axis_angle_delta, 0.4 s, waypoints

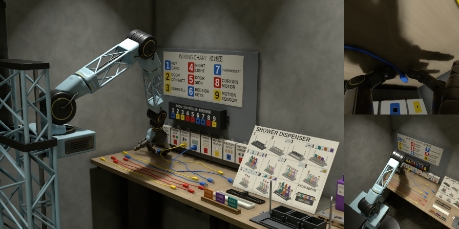R 808 188 9, 31 32 -90, -42 89 17, 23, tips 0 -24 157, 30 125 157, 0 23 160, -30 123 159. Base. Camera -884 -1632 700, 69 70 -18, 71 -70 0

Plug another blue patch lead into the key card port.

position: -4.7 0.4 0.0; rotation: 0.65 -0.22 -0.73 0.9; gripper: 2.4; thumb: 0.0 0.0 0.1; index: 0.0 0.0 0.0; middle: 0.0 0.1 0.0; ring: 0.0 0.3 -0.3
base: 0.0 0.0 0.0
